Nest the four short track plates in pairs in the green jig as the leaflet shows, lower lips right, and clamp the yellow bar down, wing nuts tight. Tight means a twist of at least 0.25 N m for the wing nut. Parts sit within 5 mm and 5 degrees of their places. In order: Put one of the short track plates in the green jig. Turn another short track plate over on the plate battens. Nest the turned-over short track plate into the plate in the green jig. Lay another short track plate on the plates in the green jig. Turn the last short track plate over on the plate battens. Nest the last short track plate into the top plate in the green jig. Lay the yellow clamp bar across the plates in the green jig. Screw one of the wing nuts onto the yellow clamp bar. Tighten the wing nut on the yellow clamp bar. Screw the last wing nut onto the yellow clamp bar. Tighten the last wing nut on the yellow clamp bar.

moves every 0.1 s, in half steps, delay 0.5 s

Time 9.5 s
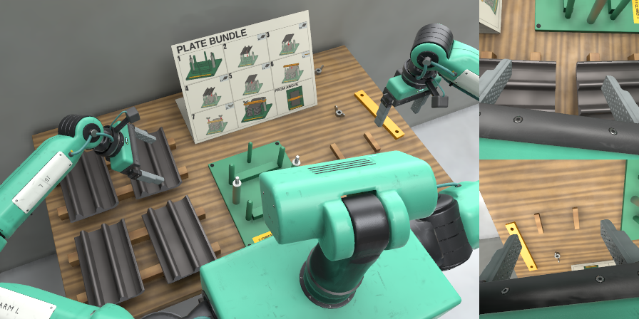C556 R599706424500600500409500459085e678676382 L455729403560577520526505404098e381687309

R365540438480558507500 L467558385490486508500
R379538445480556509500 L480564403492490506500
R383538447480556509500 L492564420496494506500
R381538447480558509500 L506558452
R382538449482558509500 L511542481
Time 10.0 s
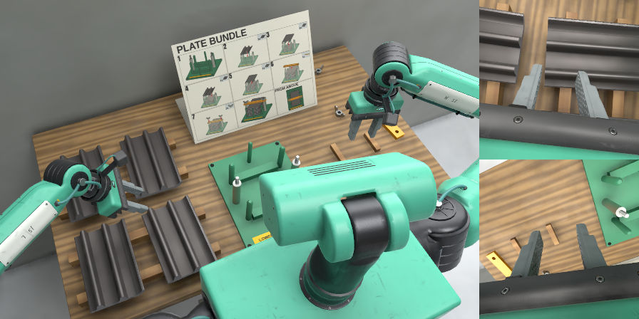C556 R579713415497600493402496480041e667684399 L448739381554582522534503406041e377687285

R378538449480560509500 L510524496498500500500
R380538449480558509500
R382536449482554507500e395550529
R382536449484552507500e393548523
R384540453484548509500
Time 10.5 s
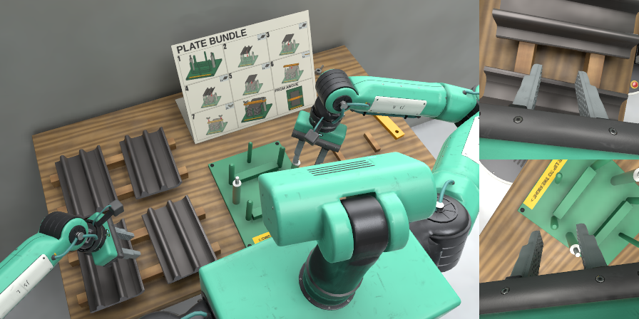C556 R542724399483597481408491537041e643692418 L444756358547585522542500409041e379687264

R392542457486542509500
R418544468490532506500
R443546477492522504500
R465556486494516504500
R475564489496512504500
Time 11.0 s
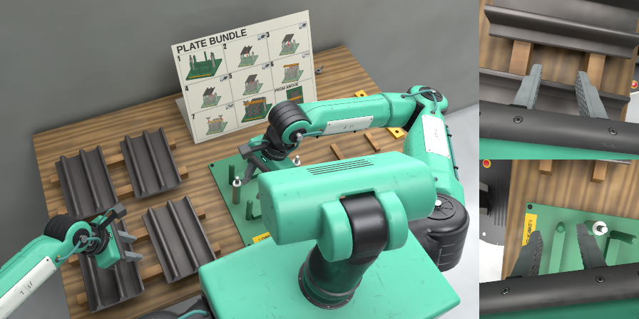C556 R510735387468592479437496577041e616704428 L445758358547586521542500409041e379688265

R482558491498508502500
R484544493
R492524496
hold
R502498500
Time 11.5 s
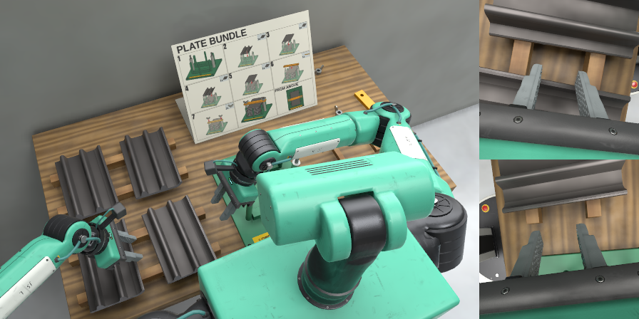C556 R493748380460590480456500590041e598717427 L444758358547586521542500409041e379687265

hold
hold
hold
R504498498
hold
L504496500
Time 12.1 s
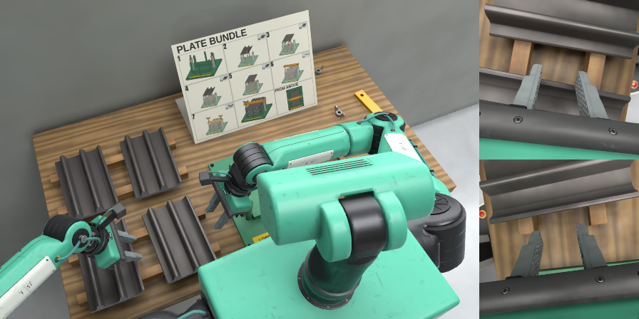C556 R490756379459589481458500591041e597723424 L444758358547586521542500409041e379687265

R504498500
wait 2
R494510498 L510510502
R486526499 L520524505500498500500
R480540495500498502500 L526536507
R478544493 L528540509
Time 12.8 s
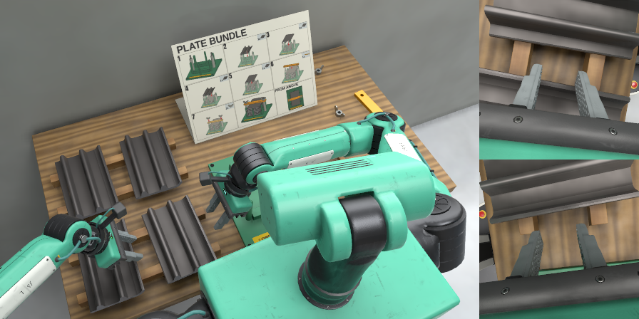C556 R490756379459589481458500591041e597723424 L445758358547586521542500409041e379687265

R480546493 L531542511502498502500
R480542491 L527540511
R483528489 L522526509
R484512491 L520512507500500500500
R488494493 L516494505
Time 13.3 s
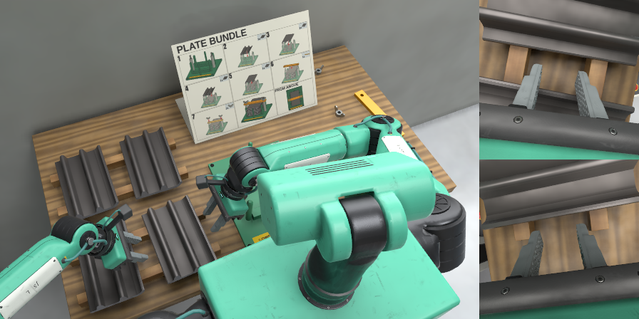C556 R487761378459589481457500590041e595726423 L448762359547586522543499410041e378690269

R490480492 L514478505e499492516
R490468492 L514466505
R492462492 L516460505
R494470490 L518468503
L518478503
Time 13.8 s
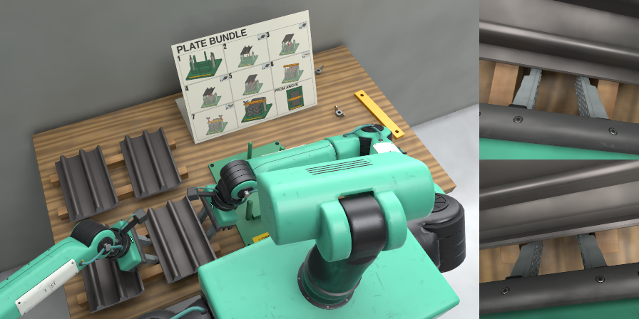C556 R482770376459589481457500590041e591731420 L453771361546586522543500410041e379695275

hold
hold
R492470492 L516466505
R494450492 L518444505
R494426494 L518420507
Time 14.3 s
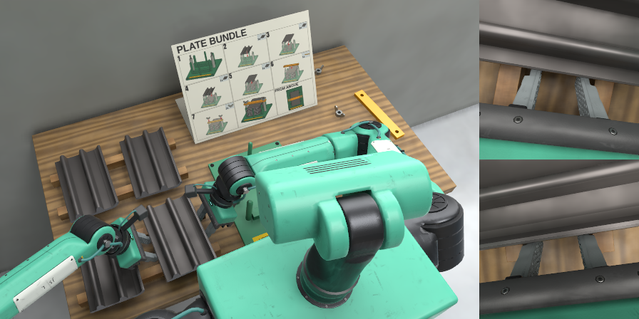C556 R482766376460590481457500590041e590729421 L453768361545587521543500410041e378693276

R498410496 L522406509
R510400504498502506500e497452524 L535396518504500494500
R525402515498502508500 L549396530506500492500
R547416530496502510500 L572410545506502492500
R564434539495502514500 L589428556508502490500e502494598
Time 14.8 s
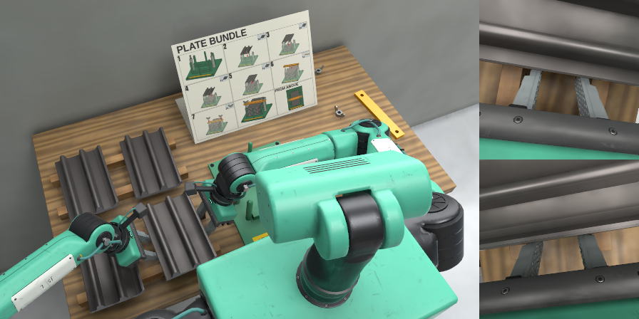C556 R482764376460590481457500590041e589728422 L453765361545587521543500410041e378692275

R576458549495502516500 L601452566507502488500e509504616
R580476552495502516500 L605468569507502488500e518512623
R585486554495502516500 L607478569507502488500e526520625
R585490554495502516500 L609482571507502488500e534522625
R587490554495502516500 L609482571507502488500e542518622
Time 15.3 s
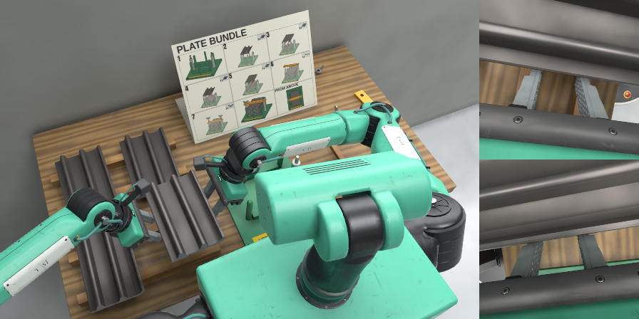C556 R486743380458588480458500591041e595717427 L458744365546586522543500410041e377688281

R585490554495502516500 L607482569507502486500
R583490554495502516500 L605482569507502486500
R576490551495502516500 L599486566507502488500
R562502541495502514500 L583498554508502490500
R545516528497502512500 L566510541506500492500
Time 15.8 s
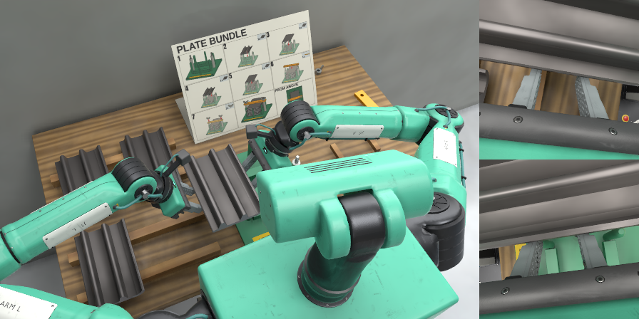C556 R511737397446581476459500591042e631712420 L483739383553582523541500409041e382691311

R521522511 L541520522504500494500
R502520500 L523518511504500494500e517514517
R492508492 L512506503e506508506
R490496490
hold
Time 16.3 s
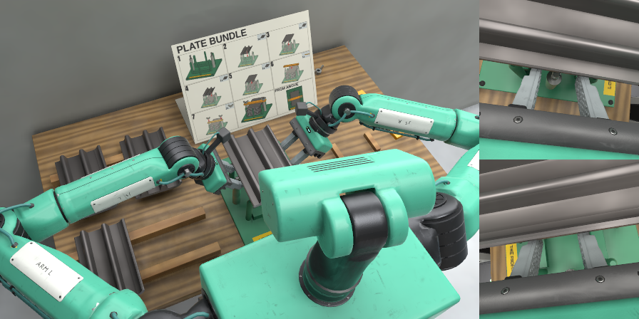C556 R534738412438573473460500592042e658703404 L507739399559577525540500408041e395696336

hold
hold
hold
R483502489 L504498498
R479516487 L502512496
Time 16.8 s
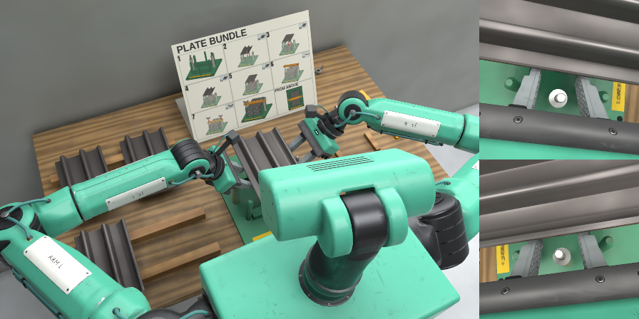C556 R538745415436572473461500592042e662702400 L511746402560576525539500408041e399700339

R481524487498498506500 L502520496502498496500
R483522489 L506520498
R487528489500500504500 L508526498
R488532491 L508532500
R490540490 L510538500
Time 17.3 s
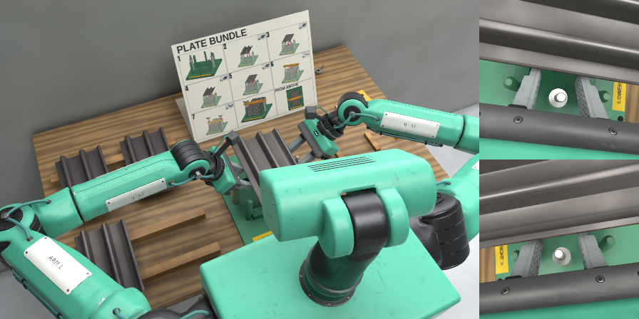C556 R538746415436572473461500592042e662703400 L511746402560576526539500408041e398701339

R488542491 L510540500
R490542490 L510540500e508524500
R490536492e490518502 L508534500
R496522496 L504522500
R504506502 L498508498
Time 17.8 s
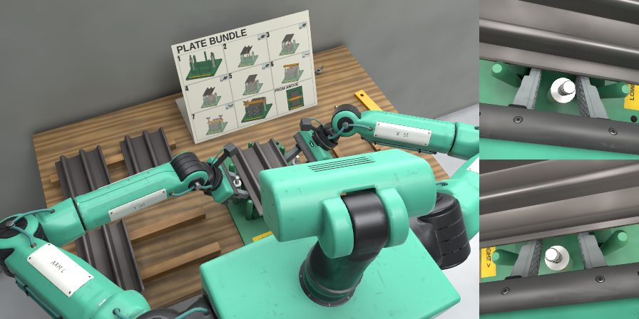C556 R537758414436572472460500592042e660707400 L510758402560576526540500408041e399707337

R510496504 L492498494
R514496505 L488498493
L488498495
R502498500
hold
